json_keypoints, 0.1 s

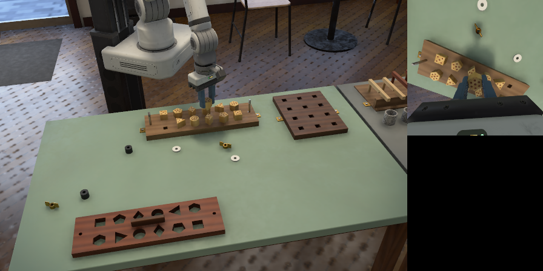R 395 -268 897, 1 0 -100, -47 -89 -1, 29. Base. Camera 863 -1296 1642, -34 71 -62, 92 40 -4
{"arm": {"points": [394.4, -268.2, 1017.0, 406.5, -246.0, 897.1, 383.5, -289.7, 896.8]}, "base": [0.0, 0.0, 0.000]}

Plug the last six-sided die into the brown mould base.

{"arm": {"points": [345.5, -296.1, 1016.8, 356.7, -279.8, 896.8, 333.6, -312.0, 896.8]}, "base": [0.2, 0.0, 0.000]}
